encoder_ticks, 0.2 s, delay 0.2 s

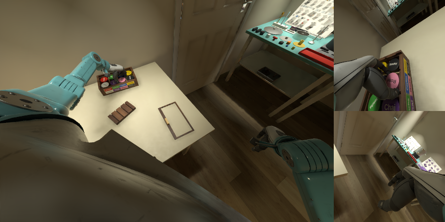R joints 23 33 -33 126 11 -93 48, 445 -200 142, 1 0 -100, 99 -10 1, 33, tips 16 14 124, 15 79 125, 6 44 74. L joints 31 50 -1 43 71 -54 -47, 486 619 58, 0 -1 -100, -100 4 0, 28, tips 15 -17 124, 15 -76 125, 7 -45 64. Torso joints 327. Base. Head 31 57. Camera 120 36 619, 46 28 -84, 52 -85 0
2309,2420,1675,3484,2173,994,2593,33,16,14,124,15,79,125,6,44,74,2406,2616,2040,2538,2860,1433,1515,28,15,-17,124,15,-76,125,7,-45,64,327,0,0,2048,2406,2699

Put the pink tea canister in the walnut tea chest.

2310,2419,1675,3483,2173,993,2593,33,16,14,124,15,79,125,6,44,74,2413,2614,2036,2528,2856,1431,1512,33,15,-13,124,15,-79,125,7,-45,64,327,0,0,2048,2406,2699
